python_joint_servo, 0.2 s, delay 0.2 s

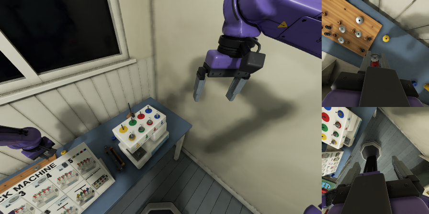R joints 152 41 69 98 8 -135 105, 389 -169 1267, 0 0 -100, 0 -100 0, 94. L joints 142 37 -31 96 -24 -26 50, 409 618 859, 9 25 -97, 89 -45 -3, 26. Torso joints 743. Base. Camera 133 -2 1464, 73 -2 -68, -3 -100 0
right.servo_j([2.651, 0.717, 1.202, 1.707, 0.134, -2.350, 1.831])
right.gripper.move(0.094)
left.servo_j([2.486, 0.639, -0.537, 1.672, -0.417, -0.457, 0.870])
left.gripper.move(0.026)
torso.move(0.743)
base.move(0.000, 0.000, 0.000)

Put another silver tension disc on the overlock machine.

right.servo_j([2.650, 0.719, 1.203, 1.710, 0.130, -2.347, 1.830])
left.servo_j([2.566, 0.452, -0.381, 1.806, -0.377, -0.615, 0.981])
left.gripper.move(0.000)
torso.move(0.744)
